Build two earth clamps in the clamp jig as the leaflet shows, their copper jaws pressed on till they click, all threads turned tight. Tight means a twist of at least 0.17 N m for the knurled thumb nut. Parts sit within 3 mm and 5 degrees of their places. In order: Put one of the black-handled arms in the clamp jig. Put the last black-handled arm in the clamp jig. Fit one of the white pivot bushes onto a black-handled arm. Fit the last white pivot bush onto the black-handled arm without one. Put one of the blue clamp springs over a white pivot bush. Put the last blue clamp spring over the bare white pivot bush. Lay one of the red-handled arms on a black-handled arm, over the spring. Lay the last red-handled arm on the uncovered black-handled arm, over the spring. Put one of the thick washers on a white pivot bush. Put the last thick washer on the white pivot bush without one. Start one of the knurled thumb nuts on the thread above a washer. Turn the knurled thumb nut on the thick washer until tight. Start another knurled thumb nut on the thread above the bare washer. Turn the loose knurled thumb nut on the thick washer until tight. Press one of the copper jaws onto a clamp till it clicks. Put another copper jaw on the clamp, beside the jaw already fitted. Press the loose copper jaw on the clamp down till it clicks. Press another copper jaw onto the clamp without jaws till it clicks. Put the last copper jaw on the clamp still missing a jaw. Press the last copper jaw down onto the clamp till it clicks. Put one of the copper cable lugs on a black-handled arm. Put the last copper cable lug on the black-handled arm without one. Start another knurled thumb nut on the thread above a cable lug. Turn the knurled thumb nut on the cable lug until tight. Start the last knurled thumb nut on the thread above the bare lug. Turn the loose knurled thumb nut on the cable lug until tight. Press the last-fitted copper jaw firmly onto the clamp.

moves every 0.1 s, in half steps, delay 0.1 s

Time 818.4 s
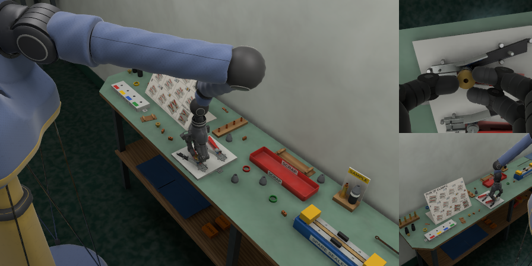C538 R503776555499600499470501595012t500480659i515517660m485513661e530621475

R496498498500596498500
R496498498502596500500i500495497m500494497
R496498498502594500500
R496498500500594500500
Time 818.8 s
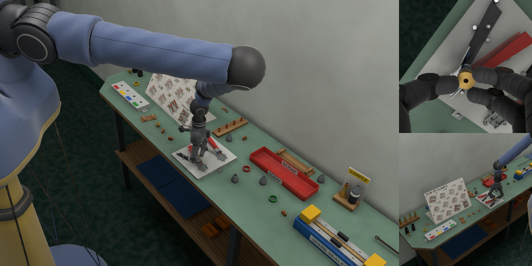C538 R503776555499600500541500591012t500480658i515517660m485513661e530620475

R496498500500594500500
R496498500500592498500
R496498500500576498500
R496498500502554500500t500505498i500496498m500496498
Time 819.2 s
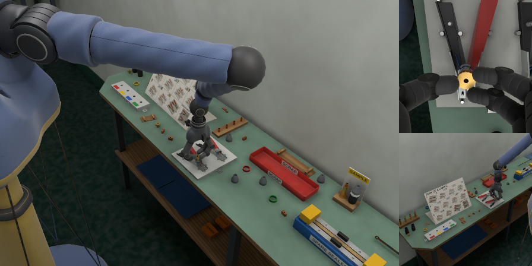C538 R503776555500600500589501546012t500481658i515518660m485513661e530621475

R496498500502528500500t500501499i500499499m500499499
R496498500500508500500t500499500i500501500m500501500
Rt500497500i500502500m500502500
R498498500500492500500t500496500i500504500m500504500
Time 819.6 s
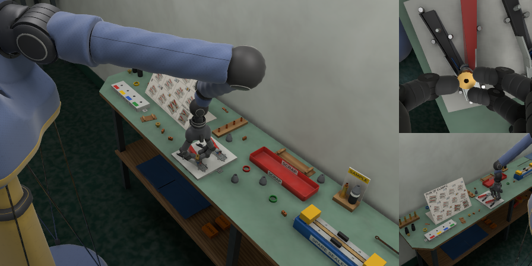C538 R503776555499600500594501534014t500480658i515519660m485514661e530620475

R498498500500472500500t500498500i500503500m500503500
R498498500500450500500i500501500
R498496498500428500500i500499500
R498496498500412500500
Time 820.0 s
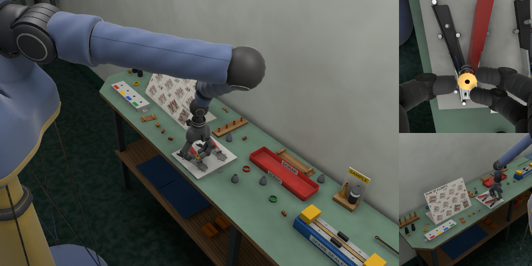C538 R503776555499600500576501565019t500478658i515521660m485517661e530620475

R498496498500406500500
R498498498500406500500
R498498500500406500500
R496498500500406500500
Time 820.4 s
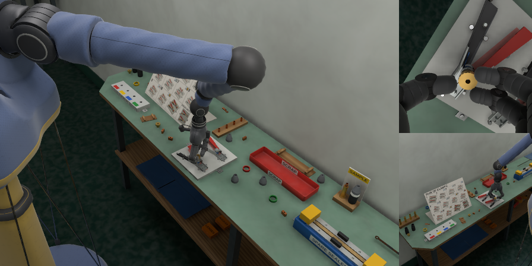C538 R503776555499600499523501597018t500478658i515520660m485517661e530620475

R496496500500404500500
R496496500500406500500m500501501
R496498500500406500500m500501501
R498498498500406500500
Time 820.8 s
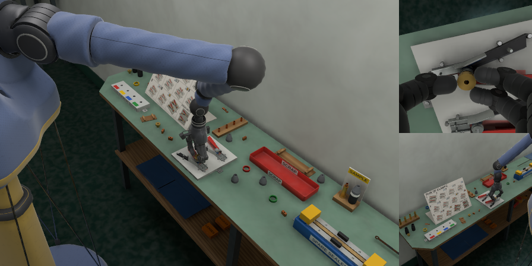C538 R503776555500600499444500583018t500478658i515520660m485517661e530621475

R498496498500406500500
R498496500500406500500m500503499
R498498500500406500500
R498498498500406500500m500504499
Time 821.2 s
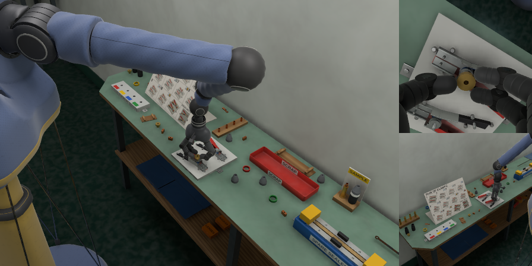C538 R503776555500600499403500525019t500478658i515520660m485519661e530621475

R498496498500406500500m500502499
R498496500500404500500
R498498500500406500500t500501500
R498498500500406500500m500499500
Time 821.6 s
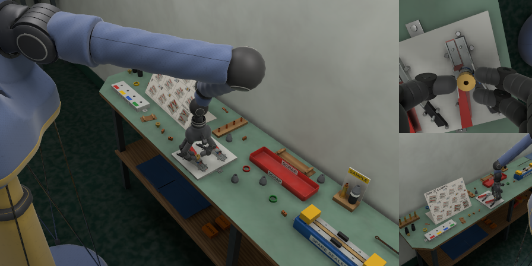C538 R503776555500600499407500462020t500478658i515520660m485521660e530621475

R496496500500406500500
R496496500500406500500
R496496500500406500500
R496498498500406500500
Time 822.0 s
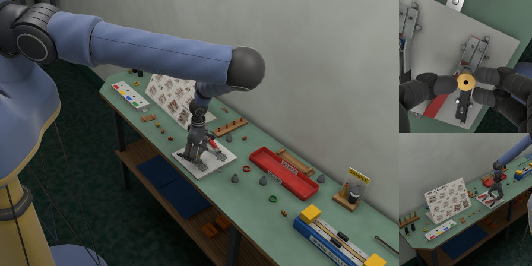C538 R503776555500600500456500410019t500479658i515520660m485520660e530621475

R496498498500406500500
R498496498500406500500
R498496498500406500500
R496498498500406500500
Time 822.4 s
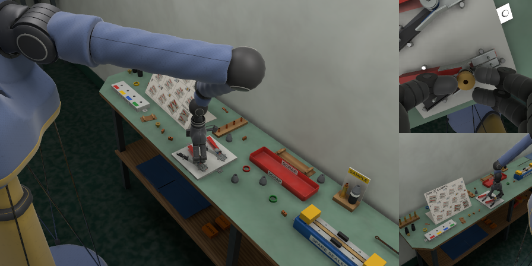C538 R503776555500600500535500406019t500479658i515520660m485520660e530621475

R496498498500406500500
R498496498500406500500
R498496498500406500500
R496496498500410500500t500504500i500495500m500495500
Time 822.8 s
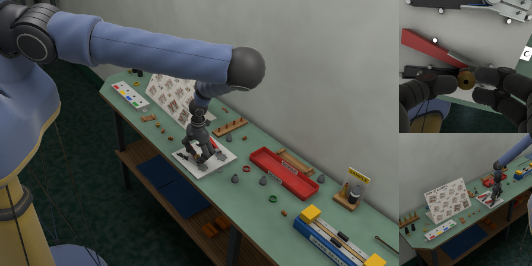C538 R503776555500600500589500454019t500479658i515520660m485520660e530621475

R498498498500426500500
R498498498500446500500t500504500i500495500m500495500
R498498498500472500500t500499500i500501500m500498500
R498498498t500501499i500498499m500498499
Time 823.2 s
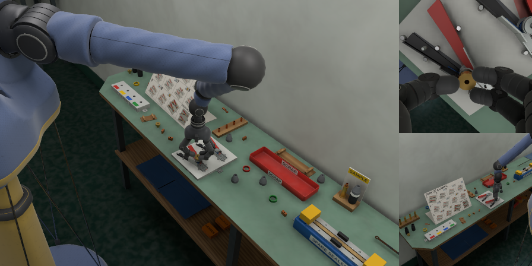C538 R503776555500600500600500494014t500481659i515517661m485517661e530620475

Rt500503498i500496498m500497498
Rt500504498i500496498m500497498
Rm500496498
hold
Rt500506497i500494497m500494497
Rt500512494i500489495m500490495
Rt500516491i500485492m500486492
R498498498500498500500
R498498500500506500500t500517491m500485492
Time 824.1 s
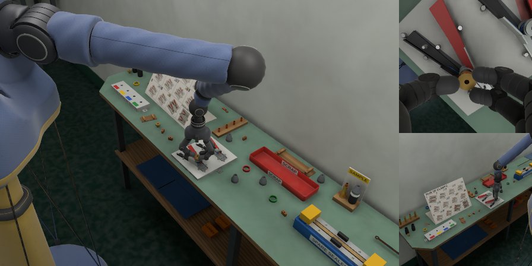C538 R503776555500600500600500494013t500481658i515517660m485516660e530620475

R498498500500528500500t500518489i500483491m500484491
R498498500500552500500t500519488i500482490m500483490
R498498500500572500500t500521487i500480489m500481489
R498498500500586500500t500523485i500479488m500480488
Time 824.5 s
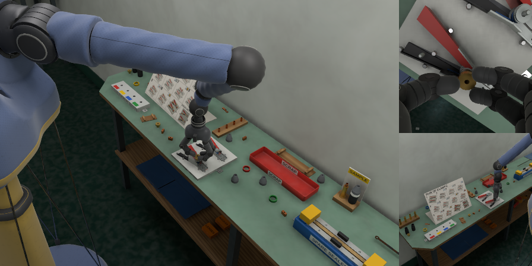C538 R503776555500600500591500459013t500481658i515517661m485516661e530621475

R500498498500590500500
R500498498500592498500
R500498498500592498500
R498498500500592500500
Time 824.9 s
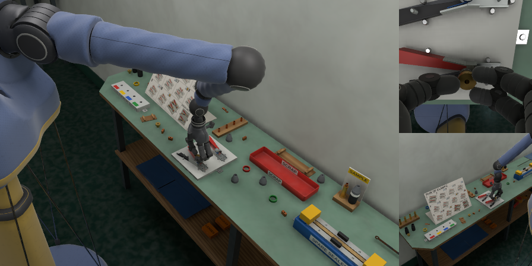C538 R503776555500600500543500410013t500482659i515517661m485516661e530621475

R498498500500592500500
R500498498500592500500
R500498498502590500500
R498498498502590498500
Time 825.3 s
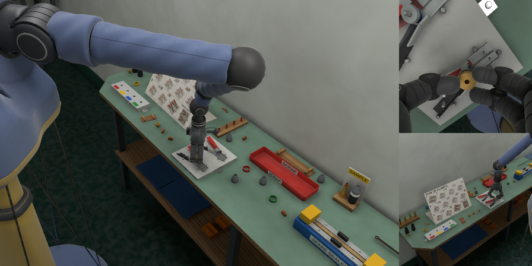C538 R503776555500600500483500402013t500482659i515517661m485516661e530621475

R498498498500592500500
R498498498500592500500
R498498498500592500500
R498498496500592500500
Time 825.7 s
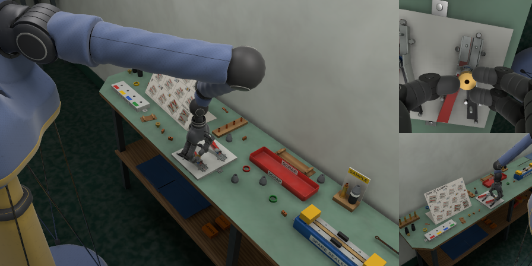C538 R504776555500600500417500444013t500482659i515517661m485516661e530621475

R498498496500592500500
R498500496500590500500
R496500496500592500500
R496500496500592500500
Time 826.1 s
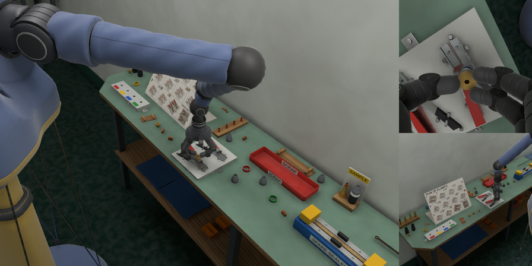C538 R504776555500600500400500502013t500482659i515517661m485516661e530621475

R496502496500590500500
R496502498500590500500
R494504498500592500500
R494504498500592500500
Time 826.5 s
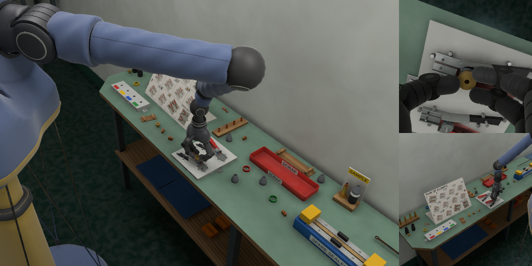C538 R504776554500600499431500572013t500482659i515517661m485516661e530621475

R494504498500592500500
R494504498500592500500
R494504498500592500500
R494504500500592500500
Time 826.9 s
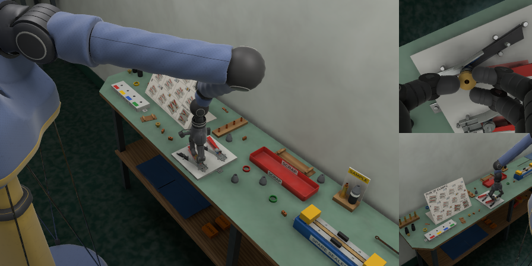C538 R503776554499600499486501599013t500482659i515517661m485516661e530621475

R494504500500592498500
R494504500500592498500
R494504500502584500500
R494504500502572500500
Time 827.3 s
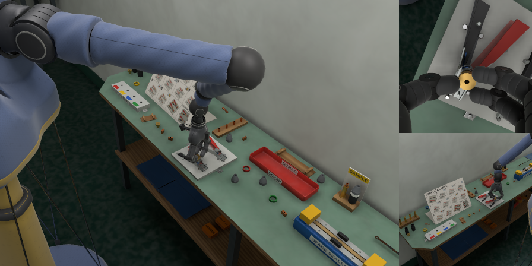C538 R503776554500600500552501585013t500482659i515517661m485516661e530621475

R496504500500550500500
R496504500500524500500
hold
hold
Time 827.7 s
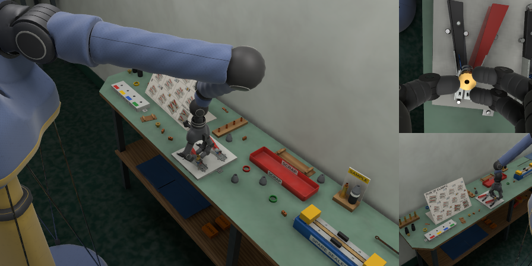C538 R503776554499600500575500566013t500482659i515517661m485516661e530620475

R496500500
R496498500t500517489i500484491m500484491
Rt500506497i500494497m500494497
Rt500499500i500501500m500501500
R496498500t500498500i500502500m500502500
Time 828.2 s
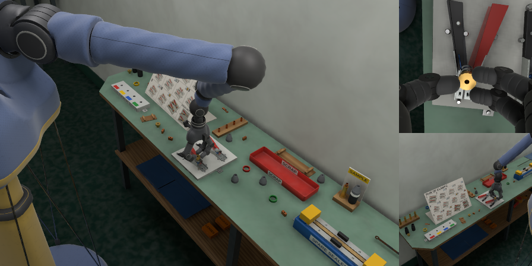C538 R503776554499600500575500566013t500481659i515517661m485516661e530620475

Rt500496500i500504500m500504500
hold
Rt500498500m500503500
hold
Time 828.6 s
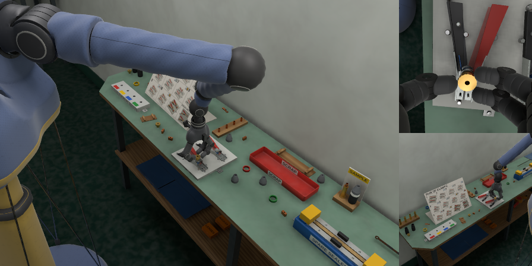C538 R503776555499600500575500566020t500478659i515520661m485520661e530621475

Ri500500499m500500499
Ri500499499
Rt500501500
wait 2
Rt500505500i500495500m500495500
hold
Ri500495500m500495500
Rt500498500i500495500m500500499
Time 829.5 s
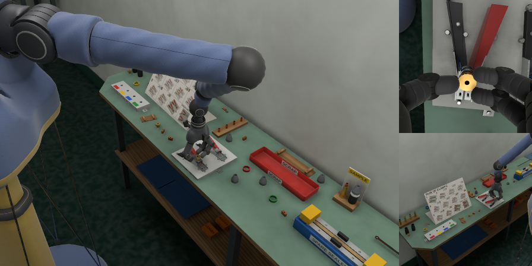C538 R503776555499600500575500566014t500481659i515517660m485518661e530620475

Rt500501499i500498499m500498499
Rt500503498i500497498m500496498
Rt500504498
hold
Rt500505498i500497498
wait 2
Rt500508496i500493496m500492497
R498500498t500514492i500488493m500488494
Rt500516490i500486492m500485493
R498500498500504500500t500519489i500484491m500483492
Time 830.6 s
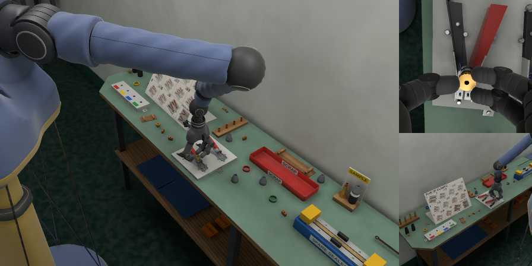C538 R503776555500600500575500566013t500481658i515516660m485518660e530621475

R498502500500520500500t500521487i500482489m500481490
R498502500500538500500t500523485i500480488m500480489
R498502500500548500500
R498502500500548500500i500482488m500479488
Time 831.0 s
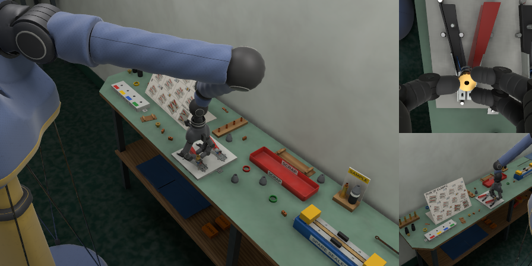C538 R503776555499600500586501551012t500481659i515514660m485518660e530621475

R498500498500530500500i500483489
hold
hold
R498498496
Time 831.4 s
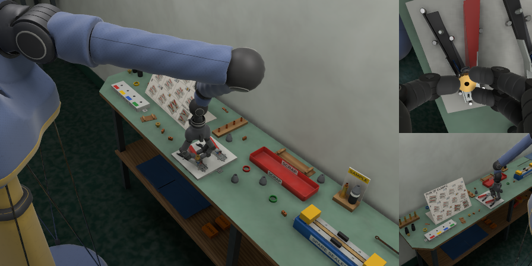C538 R503776555499600500593501536012t500482659i515513660m485519661e530622475

R498496496t500517489i500488492m500482491
Rt500506496i500496497m500494497
Rt500499500i500501500m500501500
Rt500497500i500502500m500502500
Rt500496500i500504500m500503500
hold
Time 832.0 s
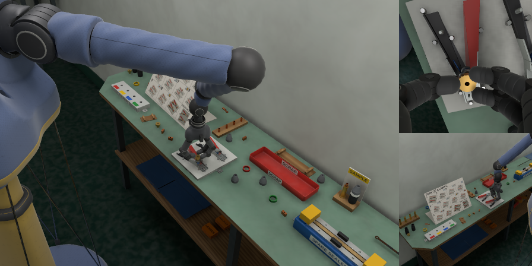C538 R503776555499600500594501535014t500481658i515514660m485520661e530621475

Ri500503500m500501500
hold
Ri500503500m500499500
Rm500499499
Rm500499499
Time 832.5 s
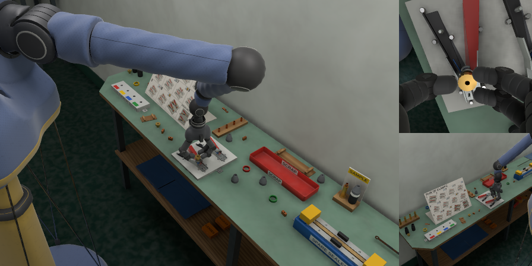C538 R503776555499600500594501535020t500478658i515519661m485521661e530621475

Rm500499499
hold
R498496500
R498488500
R498476498
R496456498
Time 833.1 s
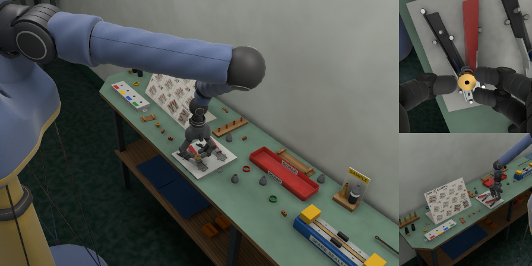C538 R503774555499600500594501535020t500478658i515520661m485521660e530619475

R492440494500496500500
R473440483500478500500
R451450470500460500500t500499500i500502499m500501500
R437472466500448500500
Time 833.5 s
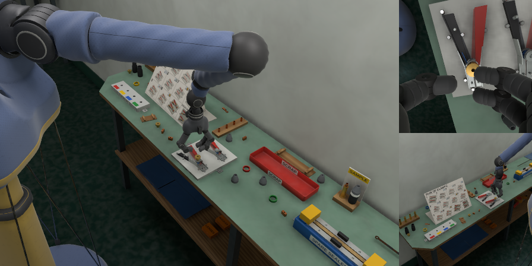C538 R497762551500600500587500549020t500478658i515520660m485521660e530607474

R431490472500438500500i500502500
R432500492500436502500m500501500
R435502520500434502500
R436504552500430500500
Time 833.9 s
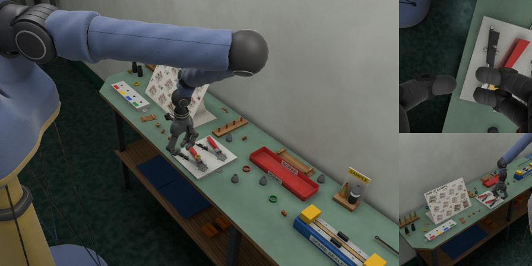C538 R483762550499600501553500585022t500477658i515522660m485522660e530613474

R438506572500428500500
R439506582500428500500
R439506584500428498500
R437504586500426498500
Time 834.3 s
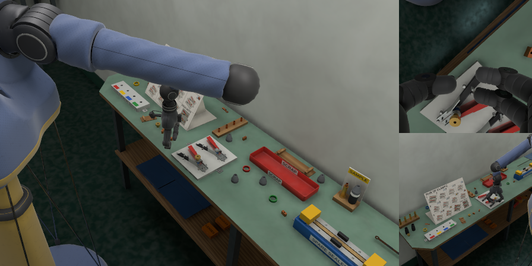C538 R470763567499600501500499600023t500477658i515522660m485522660e527644482

R435504588500422498500
R441504580500430498500e469594583
R454504562500446498500e480548575
R462502549500456498500e492514566
